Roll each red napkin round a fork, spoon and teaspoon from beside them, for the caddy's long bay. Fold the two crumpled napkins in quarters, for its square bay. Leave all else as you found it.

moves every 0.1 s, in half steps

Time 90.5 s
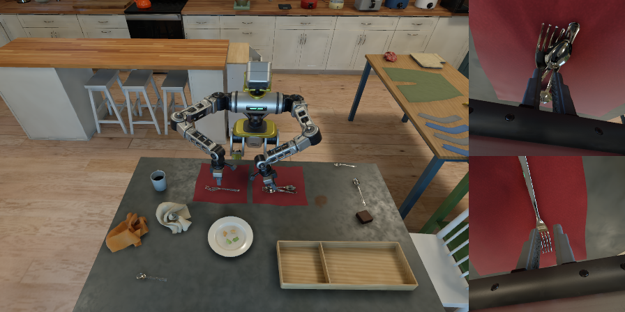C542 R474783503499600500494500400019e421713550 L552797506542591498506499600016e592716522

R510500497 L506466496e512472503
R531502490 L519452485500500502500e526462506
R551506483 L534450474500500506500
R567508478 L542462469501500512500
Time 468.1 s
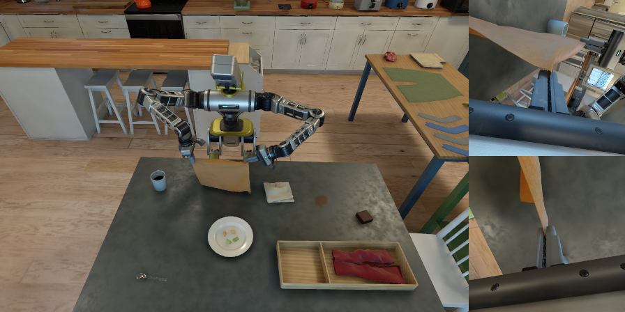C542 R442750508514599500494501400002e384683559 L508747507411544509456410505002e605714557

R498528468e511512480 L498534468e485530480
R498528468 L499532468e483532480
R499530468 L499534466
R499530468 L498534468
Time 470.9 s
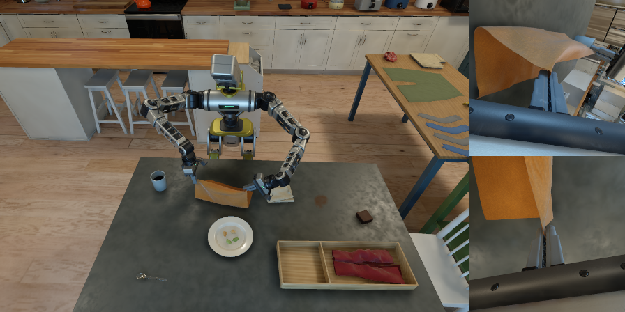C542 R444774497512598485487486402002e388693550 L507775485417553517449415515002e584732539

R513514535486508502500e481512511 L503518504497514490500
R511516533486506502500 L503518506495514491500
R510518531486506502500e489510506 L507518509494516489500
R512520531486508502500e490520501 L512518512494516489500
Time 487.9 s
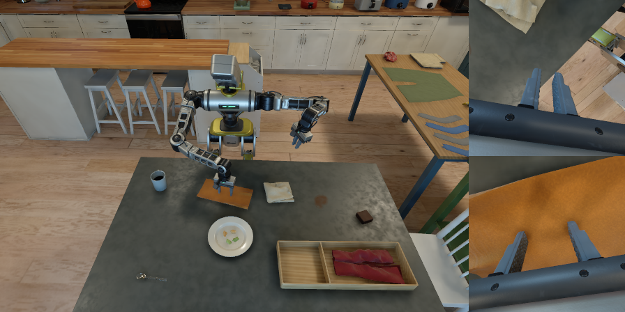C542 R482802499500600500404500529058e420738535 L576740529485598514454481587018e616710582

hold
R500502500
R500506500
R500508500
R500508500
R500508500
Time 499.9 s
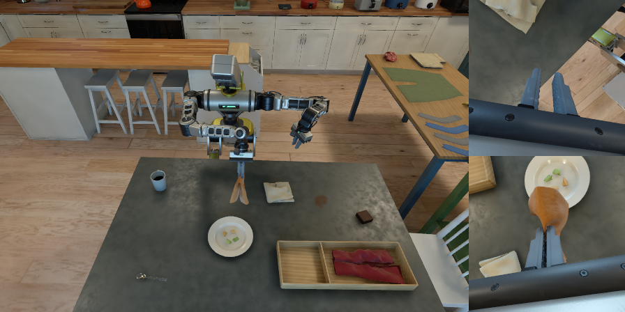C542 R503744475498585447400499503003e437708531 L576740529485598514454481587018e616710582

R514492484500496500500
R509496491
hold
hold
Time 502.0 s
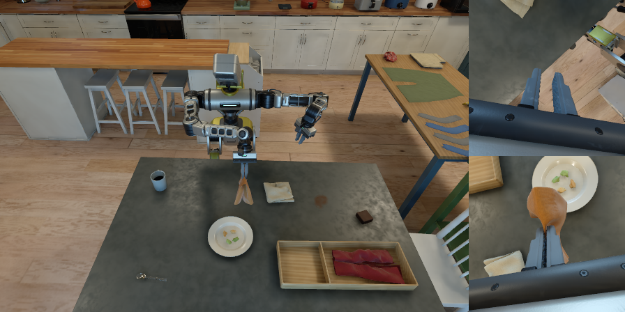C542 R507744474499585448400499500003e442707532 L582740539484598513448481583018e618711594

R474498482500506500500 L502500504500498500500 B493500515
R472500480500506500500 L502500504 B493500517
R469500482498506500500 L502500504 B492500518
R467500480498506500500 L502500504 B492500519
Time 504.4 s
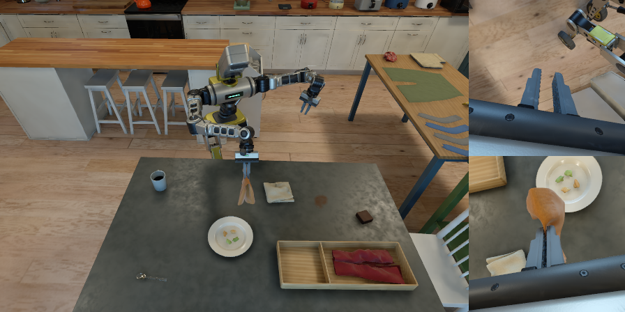C542 R510743474500585448400499499003e446708535 L601740607480598505419481555018e612711673

R457502476500508500500 B492499519
R457500477500508500500 L499500497 B492499518
R460498481500508500500 L499500497 B492500518
R464500482500508500500 L501500496 B493500517
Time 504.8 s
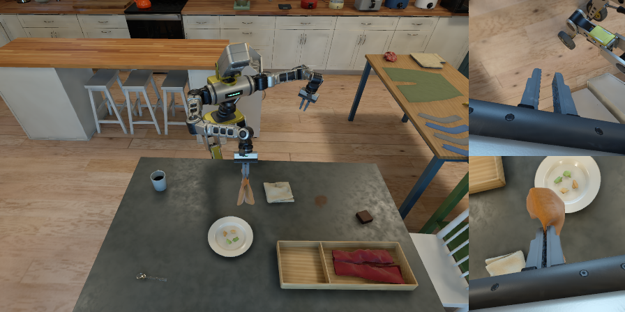C542 R509743473500585448400500499003e446708536 L601740618480598504415481550018e608711683

R468500483500508500500 L501500496500502500500 B494500515
R466500482500506500500 L498500495 B494500513
R466500483500506500500 L498500495 B494500512
R471500487500506500500 L500500496 B495500511
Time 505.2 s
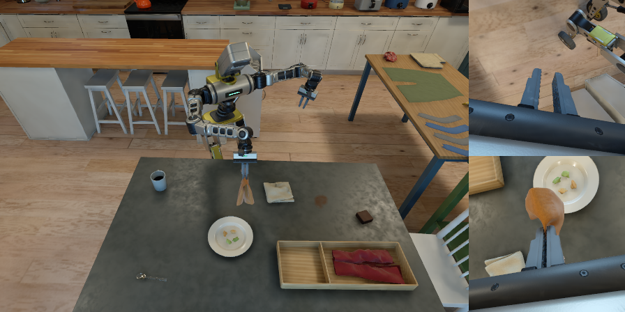C542 R507743473500585448400500500003e445709536 L601740624480598503414481547018e605711690

R474500489500506500500 L500500496500502500500 B496500510
R476502489 L499500493 B497500508
R479500493500504500500 L498500495 B497500507
R481500493 L498500495 B498500505
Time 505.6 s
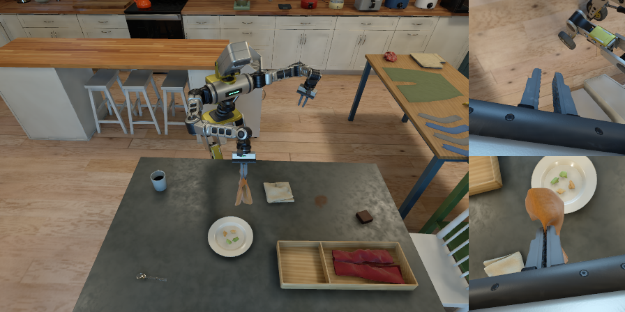C542 R506744473499585448400500501003e444709536 L600740628480598503413481545018e604711694

R485498495499502502500 L500500496500502500500 B498500504
R489500495500502500500 L499500493
R495500502 L498500495
R497500505500500500500 L500500496 B501500501
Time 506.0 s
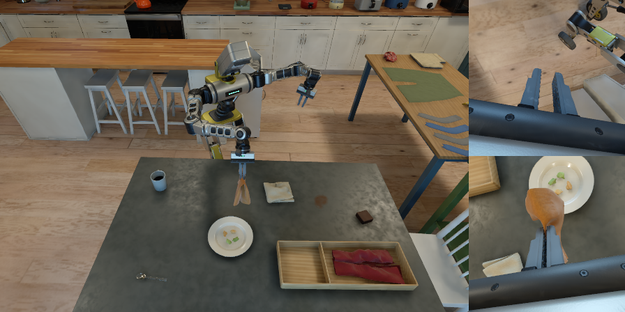C542 R505743473499585448400500502003e443709536 L600740628480598503413481546018e604710694

R495500506 L501500498 B501500503
R492500503 L501500503 B502500505
R489500504500502500500 L499500506 B503500507
R485502504 L501500507 B503500508
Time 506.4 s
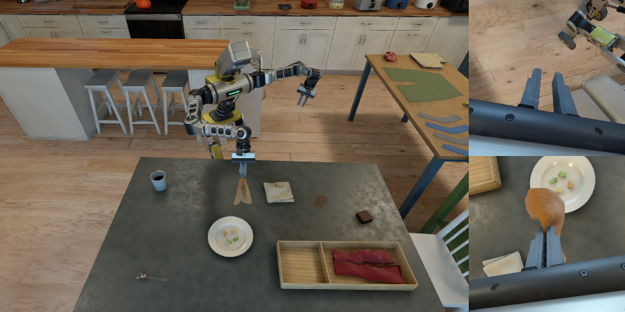C542 R506743474499585448400499501003e443709535 L601740629480598503412481544018e604710695

R479502505500502500500 L502500505500498500500 B504500510
R474498507500504500500 L501500507 B505500512
R470500505 L502500505 B505500513
R466500505500504500500 L502500505500498500500 B506500514
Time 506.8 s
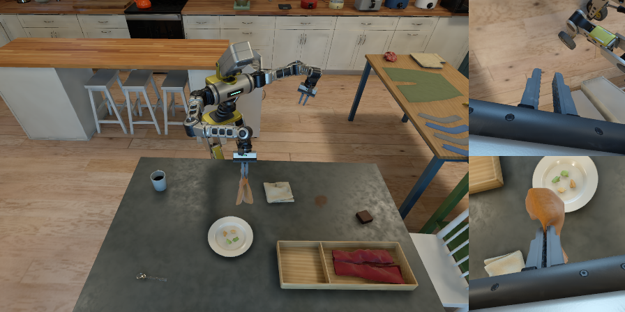C542 R508744474500585447400499500003e443709532 L603740633480598502411481540018e602711699

R460500506500506500500 L499500506 B507500516
R458500506502506501500 L500500504 B507500518
R454500508502506501500 L501500505 B507500519
R449500507500506500500 L501500505500498500500 B508500520
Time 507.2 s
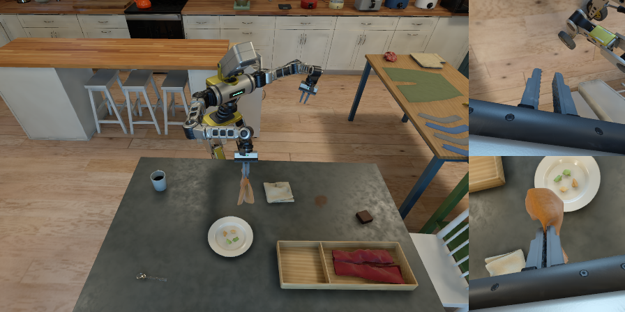C542 R509743475500585448400499499003e442710527 L605740638480598501408481535018e601711704

R446500507500508500500 L500500504 B509501520
R444500507500508500500 L501500503 B509501521
R440500508500508500500 L501500503 B509500522
R437500508500508500500 L499500504 B509500523
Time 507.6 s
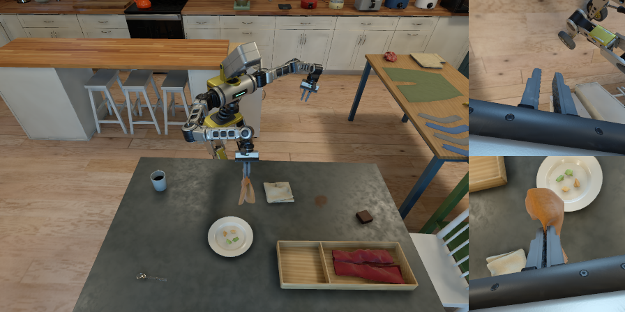C542 R510743475501585447400500498003e441711522 L608740644480598499406481528018e599711709

R435500505502508501500 B509500523
R435500507502510501500 L500500503500498500500 B510500524
R434500507500510500500 B510500524
R433500508500510500500 B510500524
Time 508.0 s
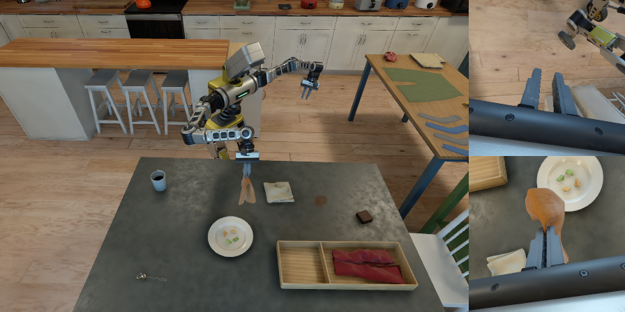C542 R510744474501585448400500498003e441711518 L610740650480598497404481520018e596711714

R431500508500510500500 B510500524
R431500507500508500500 B509500523
R434500505501508501500 B509501523
R434500507501510501500 B509501522
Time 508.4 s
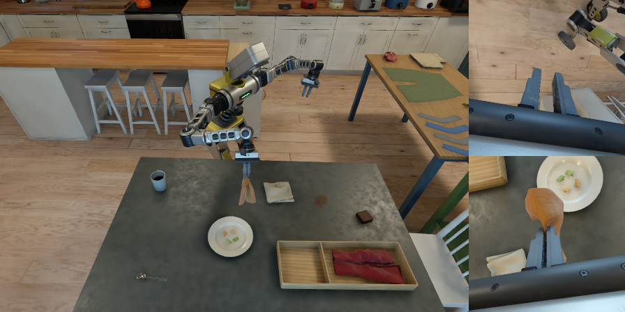C542 R510743474501585448400500498003e440712515 L612740656480598496403481513018e593711719

R435500507500510500500 L501500499 B509500522
R436500505500508500500 L500500497 B509500521
R438500505500508500500 L499500496500502500500 B508500520
R442500505500508500500 B508500519
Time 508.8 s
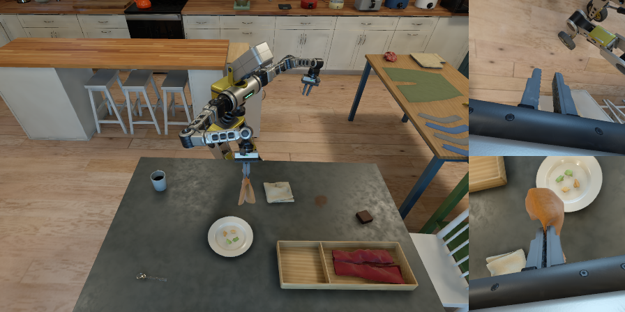C542 R509743474501585448400500498003e440713514 L613740661480598495402481507018e591711723

R445500505500508500500 L500500497 B507500518
R447500504501508501500 L502500496 B507500517
R450500503501508502500 L502500496 B506500515
R453500503500508500500 L502500496500502500500 B506500513
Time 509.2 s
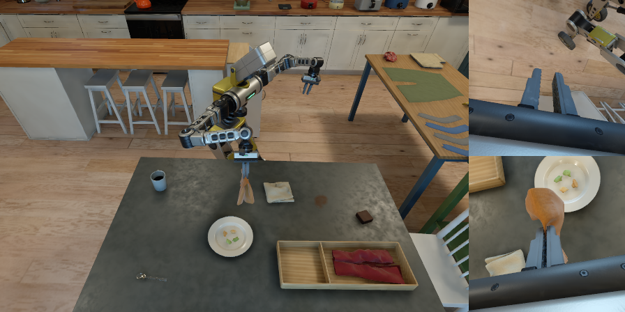C542 R508743474500585448400499499003e439713514 L615740665480598494402481502018e589711725

R458500503500506500500 L501500494 B505500512
R464500503500506500500 L503500495 B504500511
R468500502 L503500495500502500500 B503500509
R471500502500504500500 L501500494 B503500507
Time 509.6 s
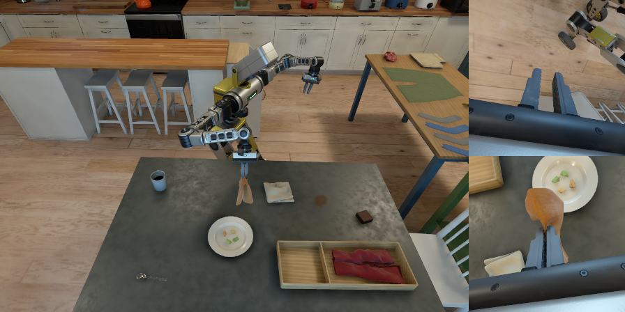C542 R507743474500585448400500500003e438713515 L616740666481598493402481501018e589711726

R476500501500504500500 L501500494 B502500505
R483500501 L502500493500502500500 B502500503
R487500500500502500500 L502500493
R490500500 L502500493
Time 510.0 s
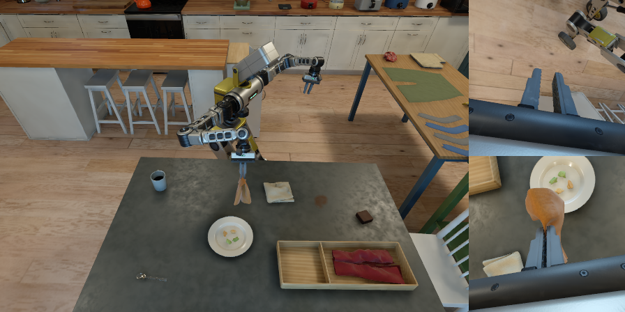C542 R505743474499585448400500501003e437713516 L616740666481598493402481501018e589711726

R493500500
hold
L502500499
R500500500
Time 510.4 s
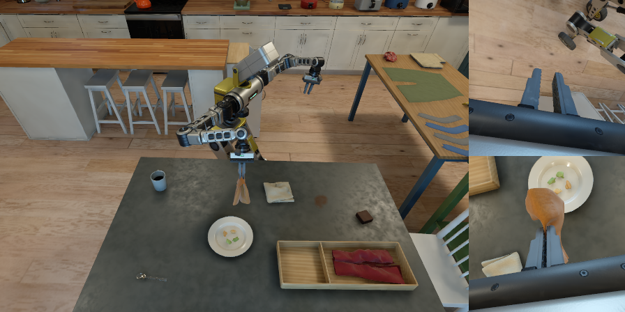C542 R504743474499585448400500502003e436713517 L616740665481598493402481501018e590710726

hold
hold
hold
hold
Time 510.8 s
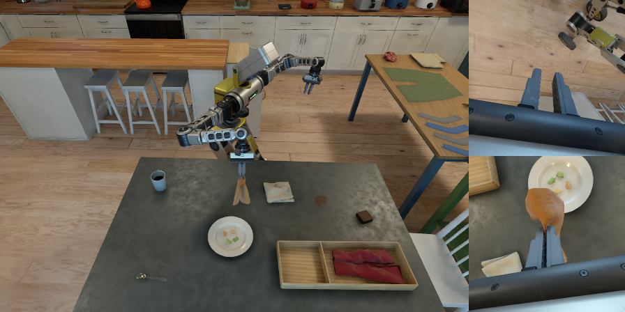C542 R504743474499585448400500502003e436713517 L617740665481598493402481501018e590710725

hold
hold
hold
hold
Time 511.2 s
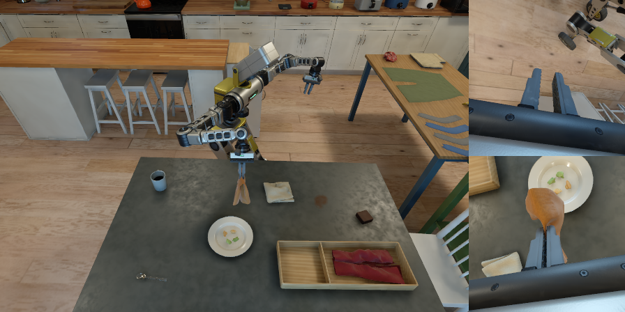C542 R504743474499585448400500502003e436713517 L617740665481598493402481501018e590710725

hold
hold
hold
R509500486
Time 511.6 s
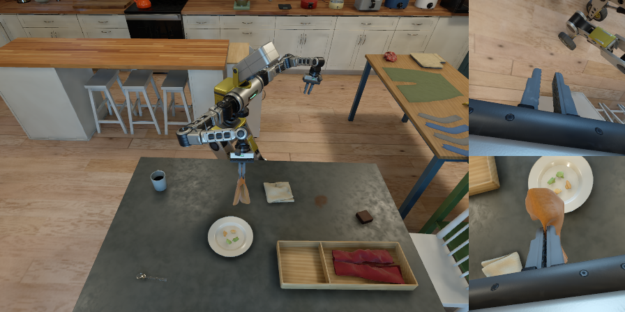C542 R504743473499585448400500502003e436713517 L616740665481598493402481501018e590710725

R520500470
R532500453497500500500
R540498440
R543498435
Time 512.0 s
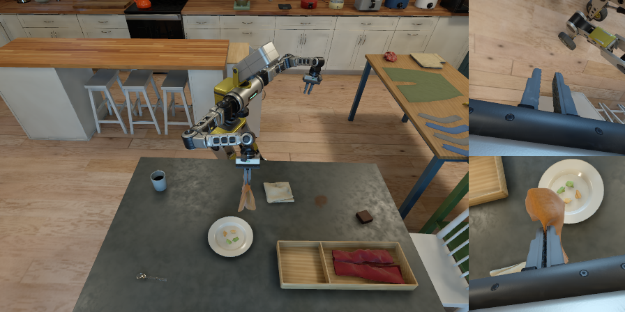C542 R511743462499585447400500502003e443713512 L617740665481598493402481501018e590710725

R543498435
R543498435497500500500
R543498435
R543498435497498500500
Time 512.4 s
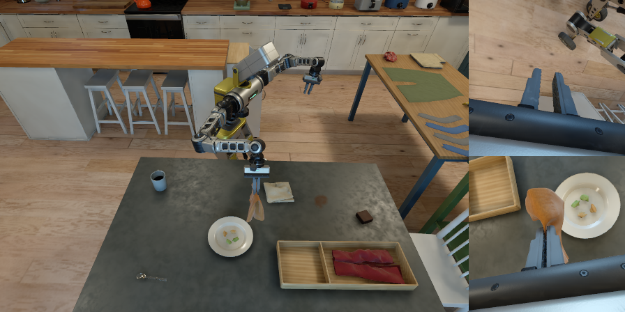C542 R521743448499585447400500502003e456713506 L617740665481598493402481501018e590710725

R543498435
R542498436497500500500
R542498433
R542498433497500500500e572492493
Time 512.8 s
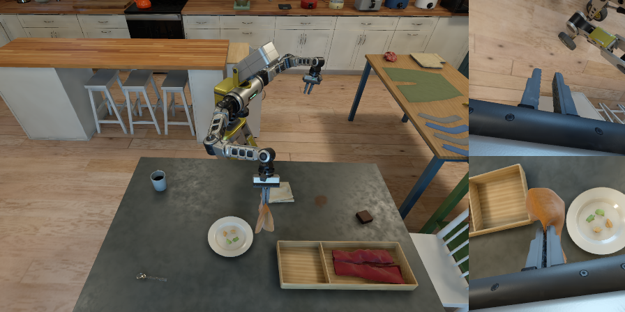C542 R530743433499584446400500502003e470714502 L617740665481598493402481501018e590710725

R542496436e573488497
R534496449
R525498464497500500500
R513498480
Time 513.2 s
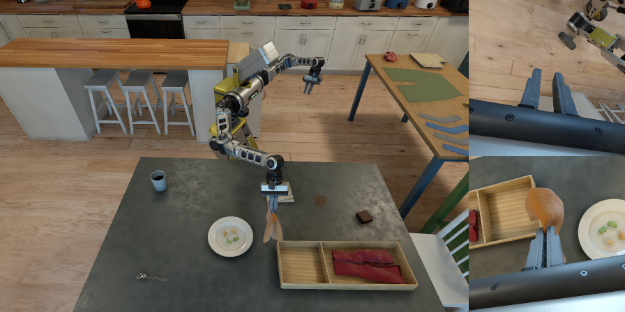C542 R537743423499584445400500502003e485712502 L617740665481598493402481501018e590710726

R504498492497498500500
hold
R498500501
hold
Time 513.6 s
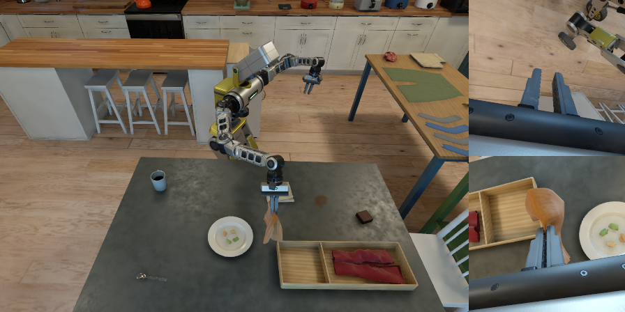C542 R537743423499583444400500501003e486712502 L617740665481598493402481501018e590710726

hold
hold
R497500500
R494500499500502500500 B501500502
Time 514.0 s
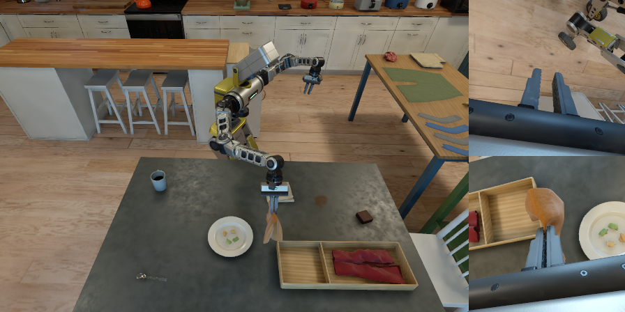C542 R536743423499583444400500501003e485712502 L617740665481598493402481501018e590710726

R493500500 L500500503 B501500504
R491500502 L499500506500498500500 B502500506
R483500500500502500500 L498500507 B503500507
R477500499 L498500507 B503500509
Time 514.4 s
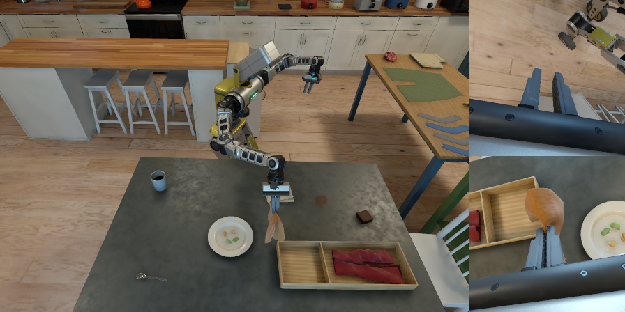C542 R538743423499583444400500501003e486712501 L616740667481598493402481498018e588710727

R473500500500502500500 L498500507500498500500 B504500511
R467500502500504500500 L497500507 B504500512
R463500499500504500500 L499500506 B505500513
R454500497500504500500 L499500506 B506500515
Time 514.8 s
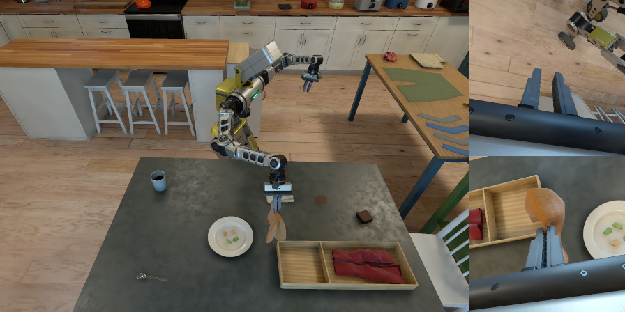C542 R540743423500583444400500499003e486712499 L616740673481598492402481493018e585710730

R450500497500506500500 L497500507500498500500 B506500517
R447500499500506500500 L497500507 B506500518
R442500499500506500500 L496500505500498500500 B507500519
R437500497500508500500 L498500504 B507500520
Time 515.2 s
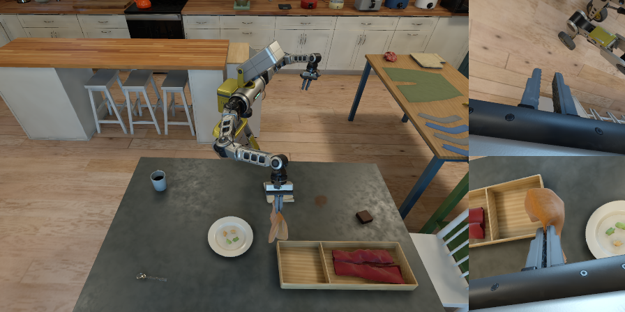C542 R542743424501583444400500499003e486713497 L615740679482598490403481486018e581711734

R432500496501508502500 L499500503 B507500521
R426500496502508499500 L498500504 B508501522
R425500496502508499500 L499500503 B508501523
R425500495500508500500 L499500503500498500500 B508500523
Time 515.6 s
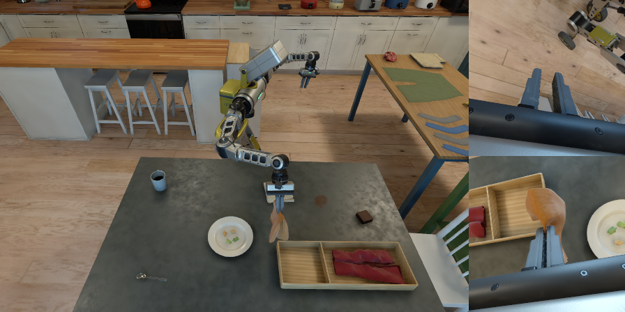C542 R543743424501583444400500498003e486713496 L614740686483598489404481480018e576711738

R421500495500508500500 B509500523
R417500494500510500500 B509500524
R418500494501510502500 B509500524
R417500495501510502500e445502513 B508500524
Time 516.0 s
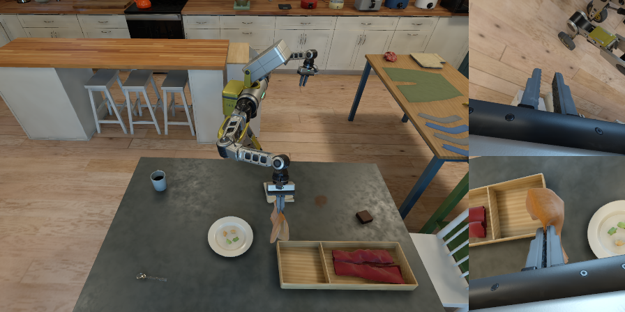C542 R544743424501583444400500498003e486712496 L613740692484598488406481472018e570711742

R415500494500510500500e444504517 B508500523
R416498495500510500500e445504518 B508500523
R417500495500508500500 B508500523
R420502495500508500500 B508500523
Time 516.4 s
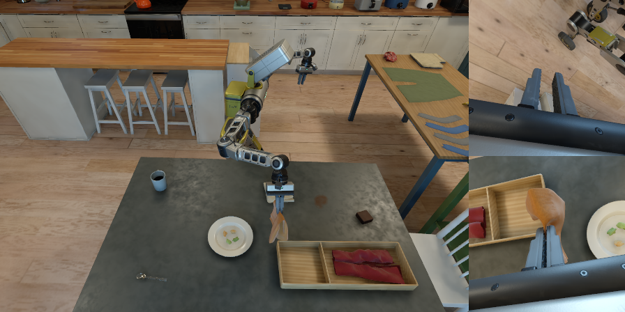C542 R543743423501583444400500498003e487713497 L611740698485598487408481465018e566711745

R420500495500510500500 B508500522
R423498495500510500500 L502502499 B508501521
R425500495500508500500 B507501520
R428500495500508500500e460506520 L503500497500502500500 B507500519
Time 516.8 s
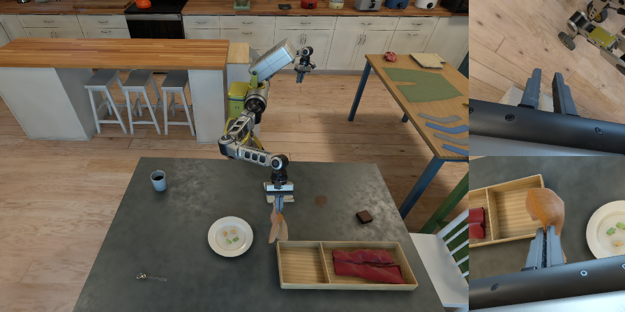C542 R542743423501583444400500499003e488712500 L610740704486598486411481459018e561711747

R431500496501508502500e462510520 L503498495 B506500517
R435500494500508502500 L503498495 B506500516
R439500496500508500500 L503500497 B506500515
R446500498500506500500 L503502497500502500500 B505500514
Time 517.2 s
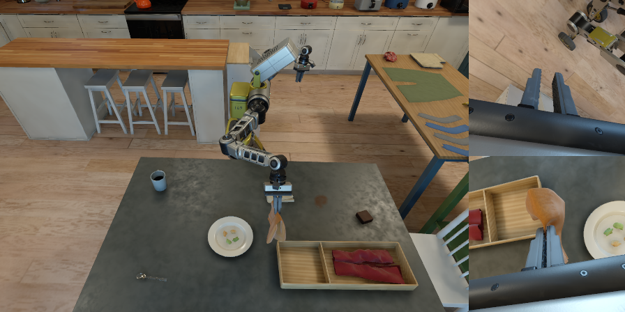C542 R540743423500583444400500500003e489713502 L609740707486598485412481456018e558711748

R450500496500506500500 L504500497 B504500512
R453500497500506500500 L504500497 B503500510
R459500498500504500500 L503500495 B503500509
R467500498500504500500 L503500495500502500500 B503500507
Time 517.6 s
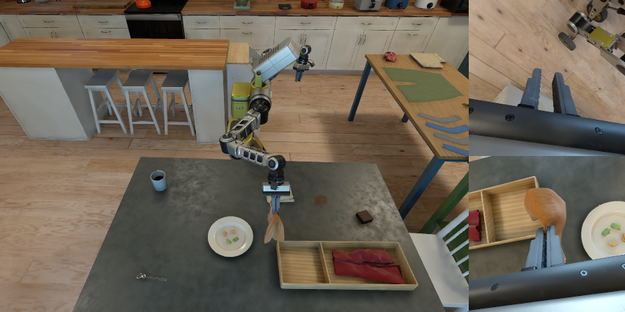C542 R538743423500583444400500500003e489713504 L609740709487598485413481454018e557711749

R473500499500504500500 L505500495 B502500505
R477500498 L505500495500502500500 B501500503
R484500499500502500500e494508501 L503500495
R500500500500500500500 L503500495500502500500
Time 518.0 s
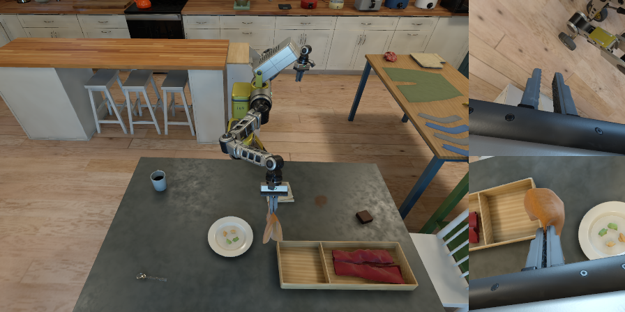C542 R536743423499583444400500502003e489714505 L610740708486598485413481455018e558711749

R504500501 L506500497 B502500500
R496500503 B504500501
R490500502 B505500501
R486500500 L500500498 B505500500
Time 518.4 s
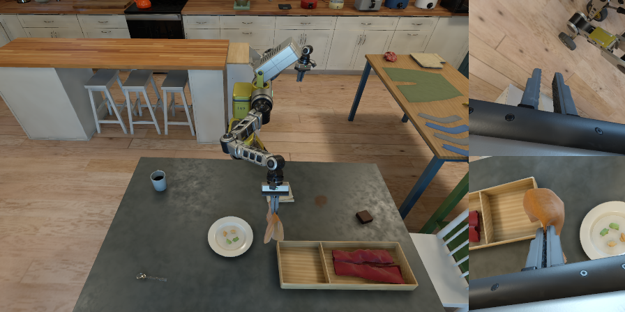C542 R537743423499583444400500501003e490714505 L612740708486598485413481455018e560711749

R482500501 B507500500
R482500501 B508500500
R482500501 B510500500
R480500501 B511500500
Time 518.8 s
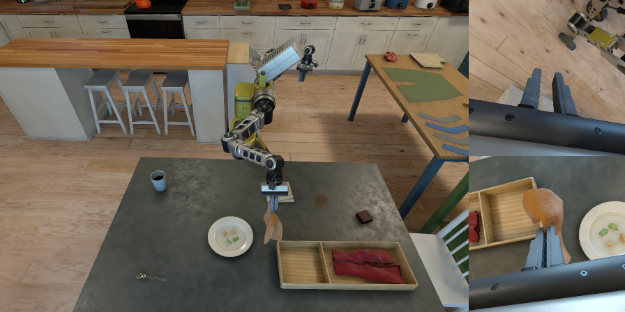C542 R537743423499583444400500501003e491714506 L616740707486598485413481455018e563711749

R476500502 B512500500
R474500502 B512500500
R472500503 B513500500
R472500503 B514500500
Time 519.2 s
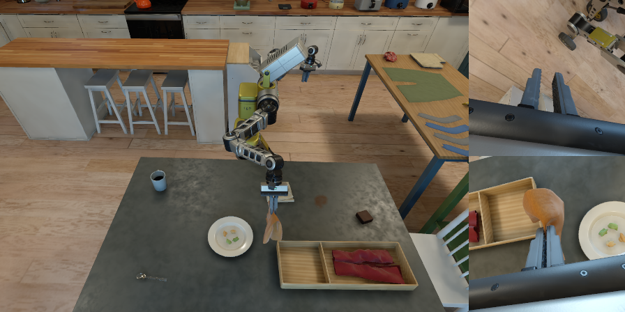C542 R536743423500583444400500501003e493714509 L621740707486598485413481455018e569711748

R472500501 B515500500
R468498501e486506512 B516500500
R468498501e488512512 B516500500
R468500501e486504512 B516500500
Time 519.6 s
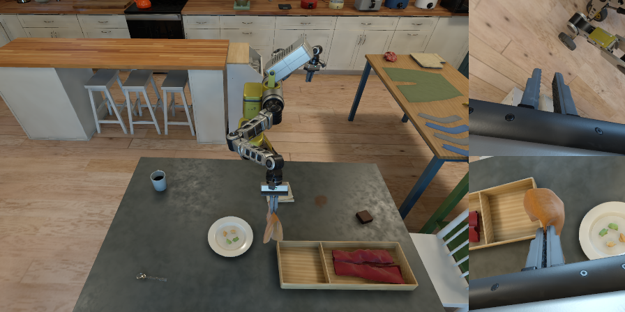C542 R537742423500583444400500501003e497716511 L628740707486598485413481455018e575710748

R466502502e486504514 B516500500
R466500504e484502515 B517500500
R468500503e486500514 B517500500
R468498501e488508514 B516500500
